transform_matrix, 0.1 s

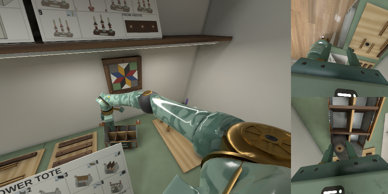R 605 -201 917, 0 -1 -100, -92 40 0, 39. L 450 477 1059, 0 0 -100, 96 -29 0, 50. Base. Head -42 34. Camera 110 -59 1461, 62 -55 -56, -67 -74 0
right matrix: -0.400 -0.916 -0.003 0.605 -0.916 0.400 -0.010 -0.201 0.011 -0.001 -1.000 0.917; gripper: 0.039
left matrix: 0.290 0.957 -0.001 0.450 0.957 -0.290 -0.003 0.477 -0.003 0.000 -1.000 1.059; gripper: 0.050
base: 0.000 0.000 0.000
head: -0.732 0.594

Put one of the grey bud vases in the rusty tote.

right matrix: -0.401 -0.916 -0.004 0.605 -0.916 0.401 -0.011 -0.201 0.012 0.000 -1.000 0.917; gripper: 0.041
head: -0.729 0.594
